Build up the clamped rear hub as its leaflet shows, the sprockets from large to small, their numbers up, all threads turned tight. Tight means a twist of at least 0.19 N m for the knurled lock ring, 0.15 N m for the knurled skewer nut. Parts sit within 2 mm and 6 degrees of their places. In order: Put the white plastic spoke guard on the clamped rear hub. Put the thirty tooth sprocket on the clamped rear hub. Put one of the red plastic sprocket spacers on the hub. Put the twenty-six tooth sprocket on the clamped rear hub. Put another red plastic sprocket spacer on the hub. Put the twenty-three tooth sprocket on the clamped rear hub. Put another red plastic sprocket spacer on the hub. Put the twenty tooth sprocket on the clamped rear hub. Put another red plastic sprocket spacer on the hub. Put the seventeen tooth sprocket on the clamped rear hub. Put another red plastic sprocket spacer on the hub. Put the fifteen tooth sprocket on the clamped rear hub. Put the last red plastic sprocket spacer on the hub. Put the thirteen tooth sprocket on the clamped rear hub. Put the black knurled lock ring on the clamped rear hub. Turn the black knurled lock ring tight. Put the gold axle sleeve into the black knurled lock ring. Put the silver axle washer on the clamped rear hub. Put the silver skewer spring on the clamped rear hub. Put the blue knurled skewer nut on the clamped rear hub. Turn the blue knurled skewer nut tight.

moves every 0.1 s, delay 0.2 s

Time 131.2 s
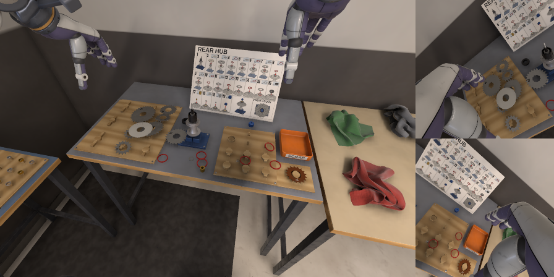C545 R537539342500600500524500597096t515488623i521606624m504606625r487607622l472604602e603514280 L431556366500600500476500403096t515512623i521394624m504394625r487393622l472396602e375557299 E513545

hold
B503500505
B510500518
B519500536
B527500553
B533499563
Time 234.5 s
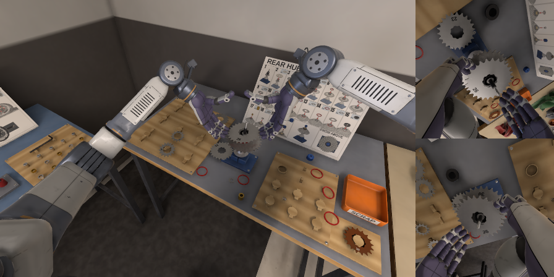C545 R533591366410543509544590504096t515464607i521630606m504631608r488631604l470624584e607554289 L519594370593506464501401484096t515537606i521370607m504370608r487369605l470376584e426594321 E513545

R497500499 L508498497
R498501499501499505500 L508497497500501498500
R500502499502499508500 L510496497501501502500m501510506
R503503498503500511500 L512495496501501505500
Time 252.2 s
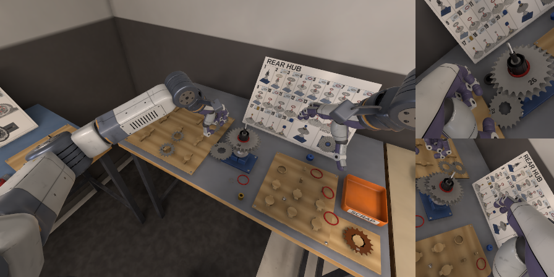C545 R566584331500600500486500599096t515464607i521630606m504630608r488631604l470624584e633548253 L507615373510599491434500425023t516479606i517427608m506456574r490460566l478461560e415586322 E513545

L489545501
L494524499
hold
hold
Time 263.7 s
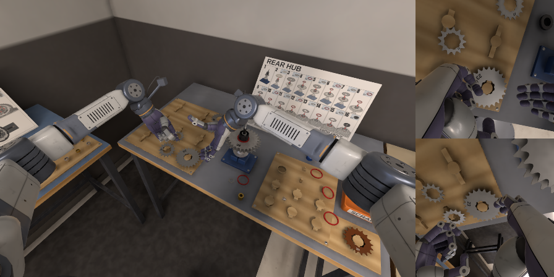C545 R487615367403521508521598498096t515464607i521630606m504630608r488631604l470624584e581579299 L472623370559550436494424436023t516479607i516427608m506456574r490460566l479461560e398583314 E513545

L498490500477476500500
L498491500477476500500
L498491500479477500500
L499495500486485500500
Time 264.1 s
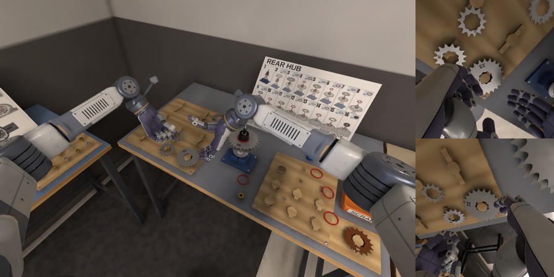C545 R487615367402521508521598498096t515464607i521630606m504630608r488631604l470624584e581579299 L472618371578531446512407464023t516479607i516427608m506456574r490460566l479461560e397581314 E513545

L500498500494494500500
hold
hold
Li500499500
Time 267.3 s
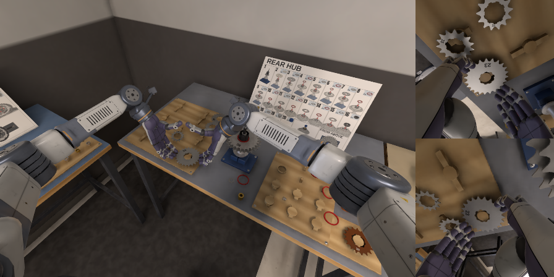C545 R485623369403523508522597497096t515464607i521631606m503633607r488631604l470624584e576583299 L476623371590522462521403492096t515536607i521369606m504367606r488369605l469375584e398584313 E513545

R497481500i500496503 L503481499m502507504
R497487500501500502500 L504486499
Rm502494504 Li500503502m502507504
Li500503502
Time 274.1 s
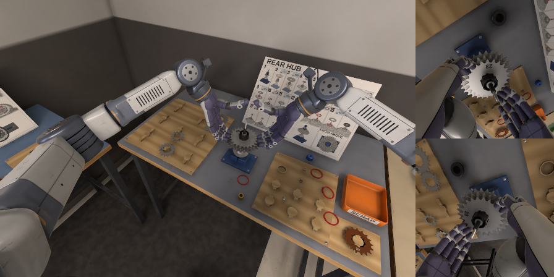C545 R536598365403524509525596511096t515464607i521629607m504630608r488631604l470624584e611571282 L525598368591526468520404479096t515536607i522370607m505371609r487369605l469375584e422578328 E513545

R508498497i500501500 L492498501m500504502
R514496497501500502500m500497501 L486496502m500502501
R520490496m500501499 L480489504m500498499
R524479495m499506497 L476479505m499494497
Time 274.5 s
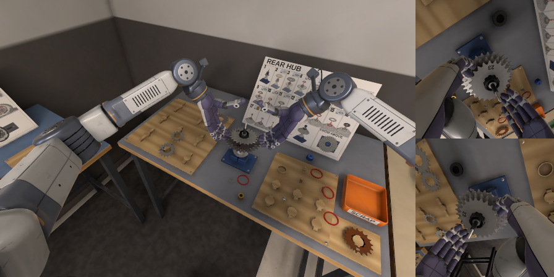C545 R538597364403522509523597511096t515464607i521629607m505623612r488631604l470624584e612572281 L523598368591524467518404479096t515536607i522370607m505377612r487369605l469375584e421579327 E513545

R520478495m499507497 L480478504m499494497e488486500
R510487498m499506497 L489487502
R502497499 Lm500498499
R500500501
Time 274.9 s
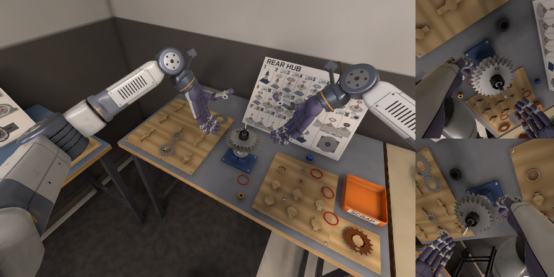C545 R547591362403521509522597512096t515464607i521629607m504629609r488631604l470624584e616570278 L514591370591524467518404480096t515536607i522370607m504371609r487369605l469375584e415576326 E513545

hold
hold
hold
Ri500499501m500499501
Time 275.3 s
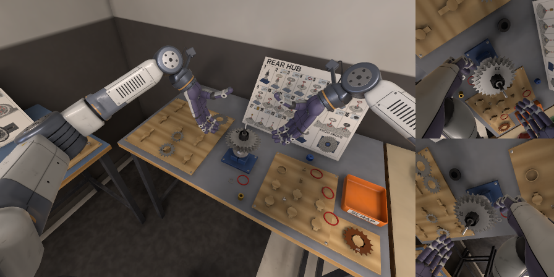C545 R547590362403521509522597512096t515464607i521629607m504631608r488631604l470624584e616569277 L514590370591524467518404480096t515536607i522370607m504370608r487369605l469375584e415575326 E513545

Rt500504505i498494506m500481507r500491505l500499501
Rt503511510i496486512m500441501r499458511l501480516
Rt499520514i495483513m501422477r501420489l505439517
Rt502519511i497482510m502438461r502424465l509420488
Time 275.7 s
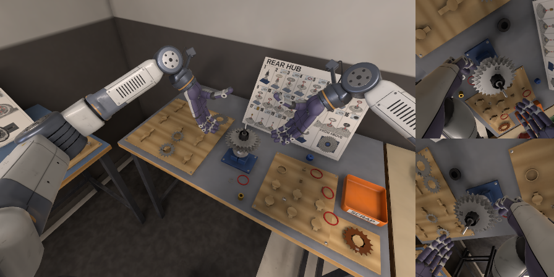C545 R547590362403521509522597512096t515466610i520626611m504619613r488625607l470623586e616569277 L514590370591524467518404480096t515536607i522370607m504370608r487369605l469375584e415575326 E513545

Ri498488506m502472468r502455456l507440459
Rt500506503r501487473l504475459
Rm500498494l500498482
Rm500499497r501500498l500500495
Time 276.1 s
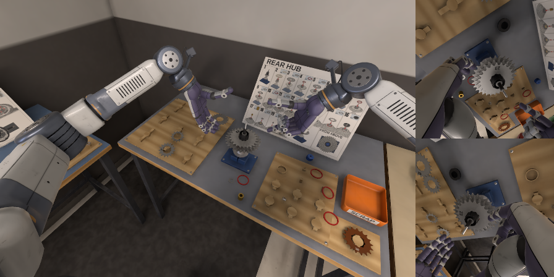C545 R547590362403521509522597512074t517487623i515607623m506545578r489541575l478539571e616569278 L514590370591524467518404480096t515536607i522370607m504370608r487369605l469375584e415575326 E513545

Rr501500498l501500498
Rl501500498
Rr500500497
hold
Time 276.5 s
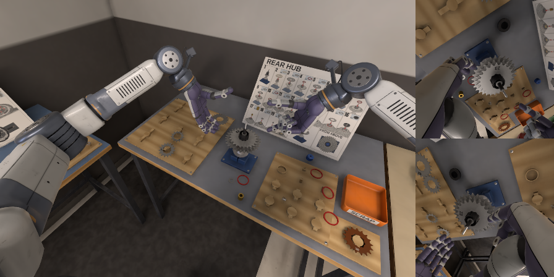C545 R547590362403521509522597512072t515488623i515606624m506544575r490540569l479539560e616569277 L514590370591524467518404480096t515536607i522370607m504370608r487369605l469375584e415575326 E513545

hold
Rr500500499
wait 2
R514511497506493491500t500510502i500490502 L495501503511508501500
R528522494512487482500t500516500i500483500 L489502506521516501500
R537528492516483478500t500515499i500484497 L486502508527521501500
R536528492516483478500t500510494i500488490 L486502507527521501500
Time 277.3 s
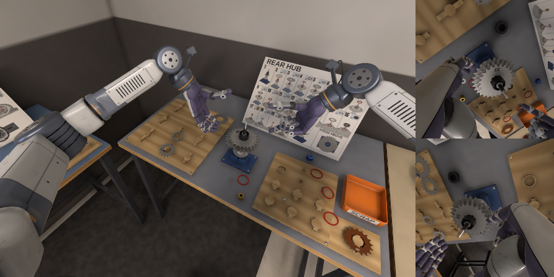C545 R550593361404528505529594518064t516493624i515600625m506544575r490540566l479539560e617569277 L513591371589528463517406470096t515536607i522370607m504370608r487369605l469375584e415575326 E513545

R536529492516483477500t500510488i501488484e513495485 L486502507527521501500
R535529491516483477500t500511485i501491487 L486502506527521501500
R534528491516483478500t499505491i500497493 L487502506526520501500
R534529490516483478500t500503495i500501499 L487502505527520501500
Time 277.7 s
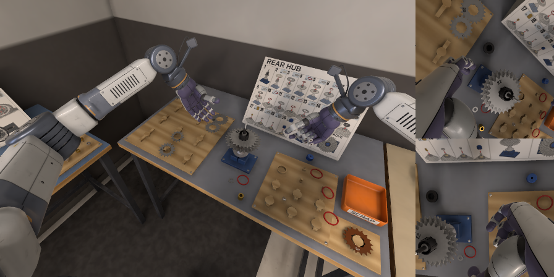C545 R565606358418557493548575546036t516511616i516579612m506544575r490540566l479539560e621568272 L507592373576544452503425434096t515536607i522370607m504370608r487369605l469375584e411574325 E513545

R534529490516483477500t500506497i500495498m500500499r500500499l500500499 L487502505527520501500
R534529490516484477500t500503497i500499499m500499500l500500499 L486502505527520501500
R533529490516484478500t501506498i501494498m500500499 L486502505526520501500e487500493
R533529489516483478500t501499500i500502501m500500501l500500501 L486503505526521501500
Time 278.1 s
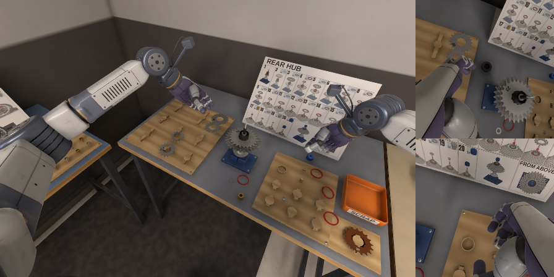C545 R580618353443582491553545572027t516518607i516575607m506544574r490540566l479539559e626568263 L501594376562563453481454413096t515536607i522370607m504370608r487369605l469375584e407575323 E513545

R533530489516483478500t500498500r500500501 L487503504526521501500
R532529489515484479500 L486503504527521501500
R520519493510490487500 L486502503527520501500
R508508497m500500499 L485503503527520501500
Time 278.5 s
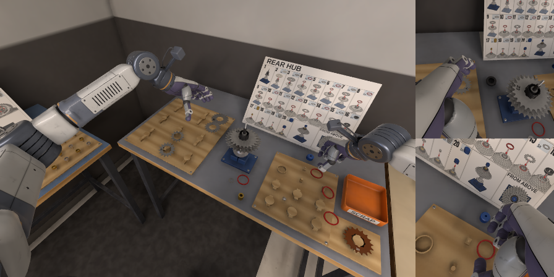C545 R593629350468595499544516588026t516518607i516576608m506544575r490540566l479539560e631570252 L496595378550577461458482411096t515536607i522370607m504370608r487369605l469375584e402576320 E513545

R500501500501500499500 L485503504527521501500
L485504504527521501500
L486504503527521501500
R500499500500500500500 L485504503527520501500
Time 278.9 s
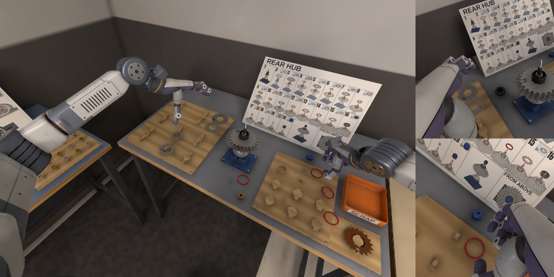C545 R599634348480598505537503593028t516517607i516577608m506544574r490540566l479539560e633571248 L489596380541589480435514426096t515536607i522370607m504370608r487369605l469375584e397578316 E513545

R500499500 L485504503527521501500
L485505503525520501500
L490504503516513500500
L496502502507505500500
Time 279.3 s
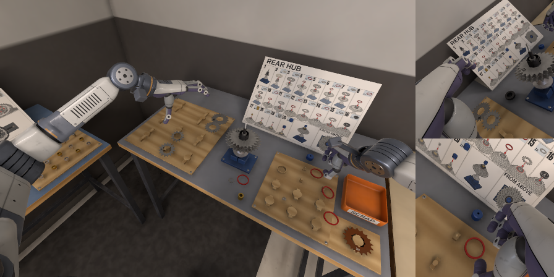C545 R599634348480598505537503593028t516517607i516577608m506544574r490540566l479539560e633571248 L483598383538592506416537462096t515536607i522370607m504370608r487369605l469375584e394582311 E513545

hold
hold
hold
R502515504e498502504
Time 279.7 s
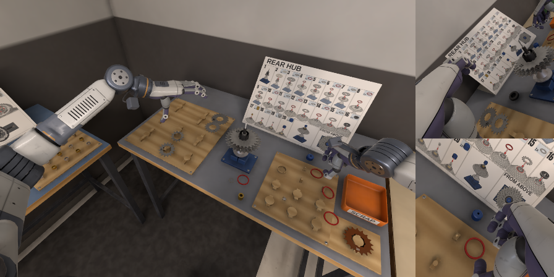C545 R599634348480598505537503593028t516517607i516577608m506544574r490540566l479539560e633571248 L481599383539591513413541472096t515536607i522370607m504370608r487369605l469375584e393584310 E513545

R503530508
R503534508
R502526506
R502518503
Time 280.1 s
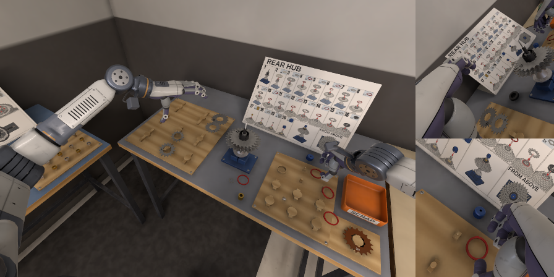C545 R599640350480598505537503593028t516517607i516577608m506544574r490540566l479539560e632573250 L481599383539591513413541472096t515536607i522370607m504370608r487369605l469375584e393584310 E513545

R501513501
R500509500
R500505500
R500503500 L500500500
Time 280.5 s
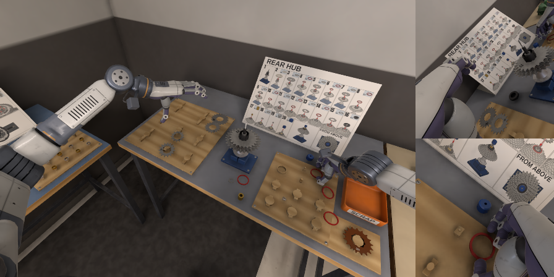C545 R600649351480598505537503593028t516517607i516577608m506544574r490540566l479539560e630577251 L481599383539591513413541472096t515536607i522370607m504370608r487369605l469375584e393584310 E513545

hold
hold
Rt501505500i500495500
hold
hold
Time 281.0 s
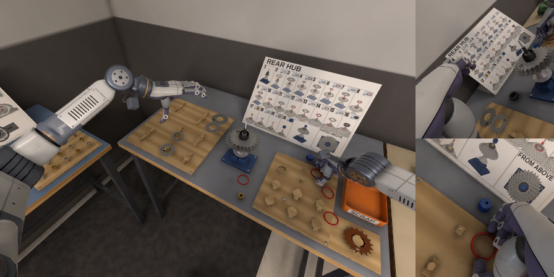C545 R600650351480598505537502593028t516517607i516576608m506544574r490540566l479539560e630577252 L481599383539591513413541472096t515536607i522370607m504370608r487369605l469375584e393584310 E513545

Rt500499500i500500501
Rt499501499i500497499r500500499l500500499
Rt500504499i501495499m500500497r500500497l501500497
Rt500506499i501493498
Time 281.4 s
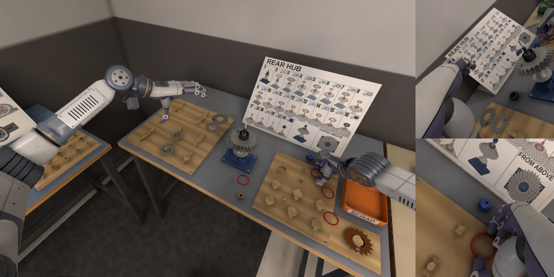C545 R600650351480598505537503593023t517520607i517573608m506544574r490540566l479539560e630577252 L481599383539591513413541472096t515536607i522370607m504370608r487369605l469375584e393584310 E513545

Rm500500497r500500497l501500497
Rt501508498i501492498m500500497r500500497l501500497
Rm500500497r500500497
Rm500500497r500500497l500500498
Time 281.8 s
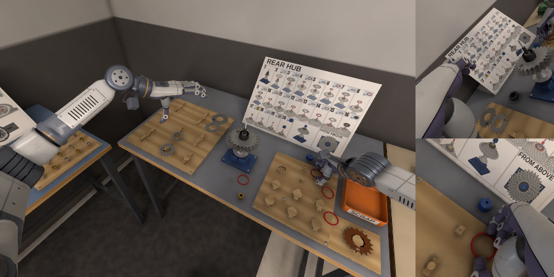C545 R600650351480598505537503593023t516520607i517572607m506544571r490540563l479539557e630577252 L481599383539591513413541472096t515536607i522370607m504370608r487369605l469375584e393584310 E513545

Rm500500497r500500497l500500498
hold
Rm500500497r500501498l500501498
hold
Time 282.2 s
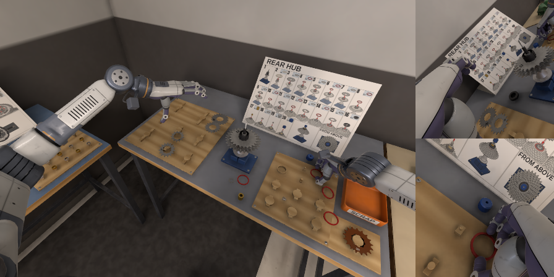C545 R600650351480598505537503593023t517520607i517572607m506544567r491540560l479539554e630577252 L481599383539591513413541472096t515536607i522370607m504370608r487369605l469375584e393584310 E513545

hold
R500498500m500501498r499501498l500501499
R500494500
R500484501t499506498i501494499r499501499l500501499
R497475502t499504499i501496499r500502499
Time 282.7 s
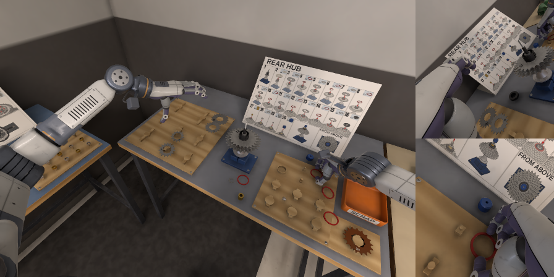C545 R600649351480598505537503593023t517520607i517572608m506544563r490541557l479541552e630577251 L481599383539591513413541472096t515536607i522370607m504370608r487369605l469375584e393584310 E513545

R488469504t499503499m500500501r500501500l500500501
R477468505500499500500m500500502r500500501e500489508
R467466509500498500500r500500502e496490516
R461465511500497500500m500500502l501500501e493491521
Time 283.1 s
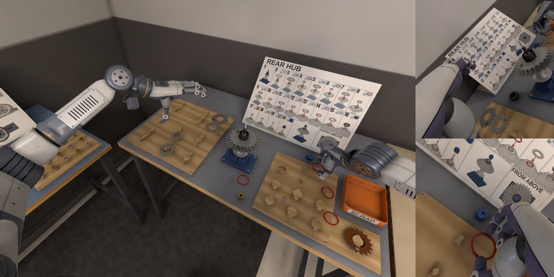C545 R597639352480598505537503593023t517521607i517572608m506545563r490542556l478541552e630574251 L481599383539591513413541472096t515536607i522370607m504370608r487369605l469375584e393584310 E513545

R457463511e491492523
R457463510500498500500e489492525
R457463511500498500500e487491527
R457463511500497500500e485488529
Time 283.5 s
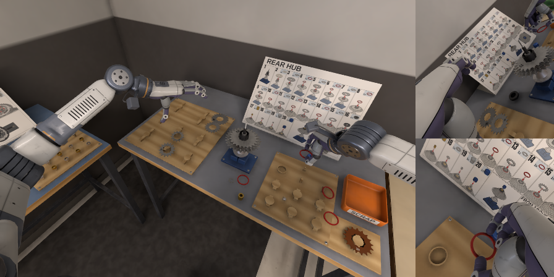C545 R581625356480598505535502594023t517521607i517572608m506545566r490542558l479541553e628571259 L481599383539591513413541472096t515536607i522370607m504370608r487369605l469375584e393584310 E513545

R457463512
R457463511500498500500t500503499
R457465511500498501500
R454467512500497501500
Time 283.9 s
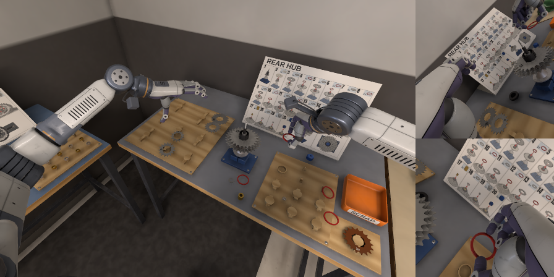C545 R564610361480598504532502595023t517521607i517572608m506545566r490542558l479541553e622566271 L481599383539591513413541472096t515536607i522370607m504370608r487369605l469375584e393584310 E513545

R451475513499497500500
R450483514e465489533
R451495513500498500500e468494527
R459507510e472500521
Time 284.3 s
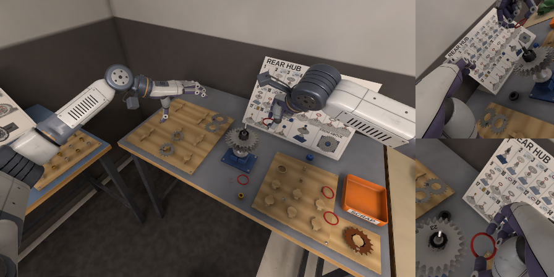C545 R545598366479598503528503596023t517521607i517572608m506545566r490542558l479541553e612562283 L481599383539591513413541472096t515536607i522370607m504370608r487369605l469375584e393584310 E513545

R475520506 Le498498500
R491527503
R500532500
R501530499
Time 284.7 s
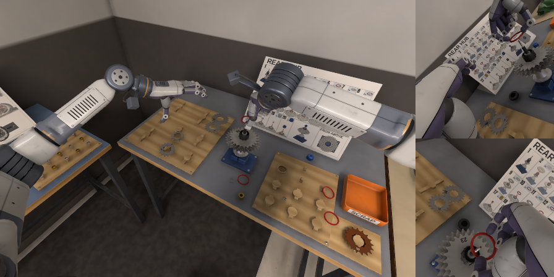C545 R532602370479598503527503596023t517521607i517572608m506545566r490542558l479541553e601561293 L481599383539591513413541472096t515536607i522370607m504370608r487369605l469375584e393584310 E513545

R500519500
hold
hold
hold
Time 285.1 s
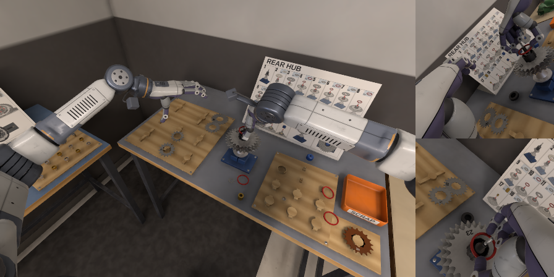C545 R531612370479598503527503596023t517521607i517572608m506545566r490542558l479541553e600567292 L481599383539591513413541472096t515536607i522370607m504370608r487369605l469375584e392583310 E513545

R501505501493500502500
R501509502487500503500
R500509502489500503500
R499505501
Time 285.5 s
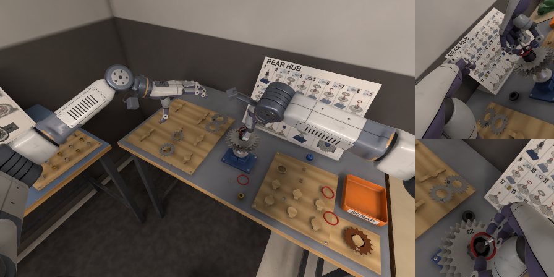C545 R531613370477597497527509596023t517521607i517572608m506545566r490542558l479541553e600568292 L481599383539591513413541472096t515536607i522370607m504370608r487369605l469375584e393583310 E513545

R499503499
R499501497
R499500497502500499500
R499501498504500499500
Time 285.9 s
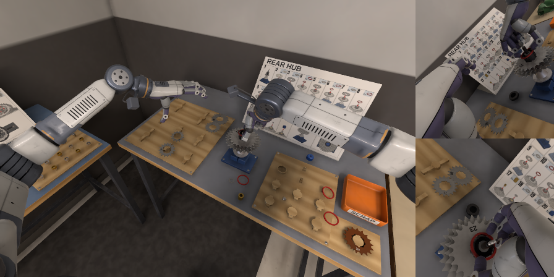C545 R531615370476597491527516595023t517521607i517572608m506545566r490542558l479541553e598568293 L481599383539591513413541472096t515536607i522370607m504370608r487369605l469375584e393583310 E513545

R499501498505500499500i500494498
R500501498506500498500t501504499m500500499r500500499l500500499
R499501498507499498500t501505499i501493498m500500498r500500498
R499501498507500499500i501492497
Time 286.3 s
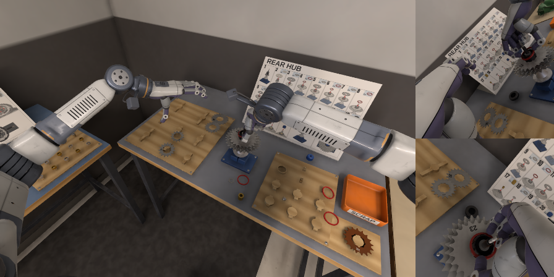C545 R531615369477597496527510596022t516521606i517573608m506545566r490542558l479541553e599569292 L481599383539591513413541472096t515536607i522370607m504370608r487369605l469375584e393583310 E513545

R499501498505500499500t500506499i501491497m500500498r500501499
R499502498504500499500l500501499
R499503499t500506498
R500504500
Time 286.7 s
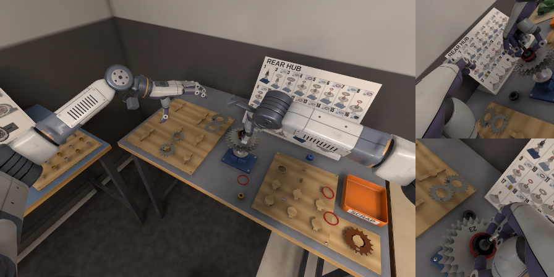C545 R531615369479598504527502596022t517521607i516573608m506545564r490543557l478541552e600570291 L481599383539591513413541472096t515536607i522370607m504370608r487369605l469375584e392583310 E513545

R500505500
R500507500
Re500500500
R499507500
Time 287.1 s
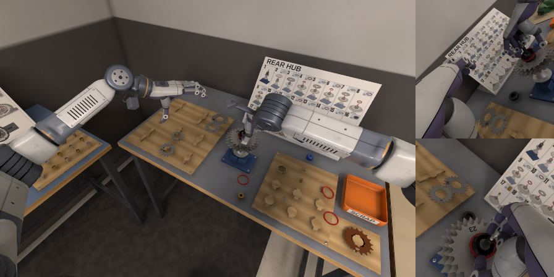C545 R531616370479598506527500596022t517521606i517572608m506545563r490543556l478542551e601571291 L481599383539591513413541472096t515536607i522370607m504370608r487369605l469375584e393583310 E513545

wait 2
R500504500
R500500500
R499497500
R499494500
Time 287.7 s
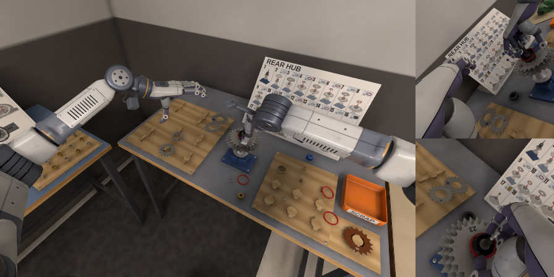C545 R531616370479598506527499596023t517521606i517572608m506545563r490543556l478542551e601570292 L481599383539591513413541472096t515536607i522370607m504370608r487369605l469375584e393583310 E513545

R499492500t500504499i501494498r499500499
R500491499t500502499i501496498r499500500l500499500
R500492500m500500502r500499501l501499501
R501492500r500499502l501499502
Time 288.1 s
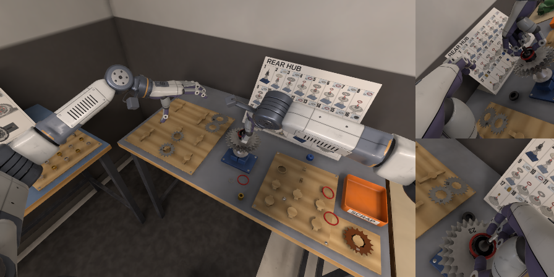C545 R531614370479598505527500596022t517521607i517572608m506545563r490543556l478542551e600569291 L481599383539591513413541472096t515536607i522370607m504370608r487369605l469375584e393583310 E513545

Rm500500502
R500498500
hold
hold
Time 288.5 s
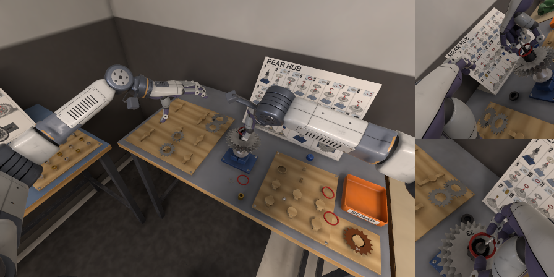C545 R531611370479598505527500596023t517521607i517572608m506545565r490542558l479541552e601568291 L481599383539591513413541472096t515536607i522370607m504370608r487369605l469375584e393583310 E513545

R501503501498500507500
R502506501495501515500
R504507502494502519500m500500501
R504507502495502518500e510510490
R502506501497501512500r500500501e507506493
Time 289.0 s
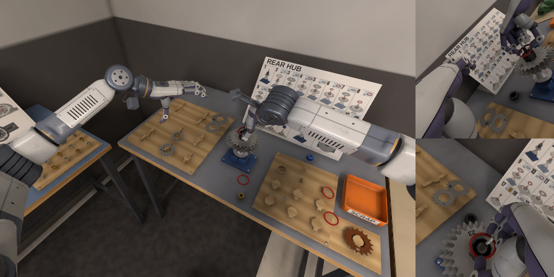C545 R531612370474596504527504596023t517521607i517572608m506545565r490542558l479541553e603570290 L481599383539591513413541472096t515536607i522370607m504370608r487369605l469375584e393583310 E513545

R501504500
R499503499
R499502498
R499501497502500499500
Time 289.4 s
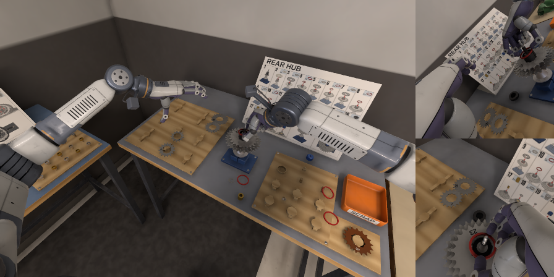C545 R531614370455589499527515595023t517521607i517572608m506545566r490542558l479541553e605573287 L481599383539591513413541472096t515536607i522370607m504370608r487369605l469375584e392583310 E513545

R499500498504500499500
R499501498505500499500i500495499
R499501498506500498500t500503499i501494498m500500499r500500499
R500501498507500498500i501493498m500500498r500500498l500500499
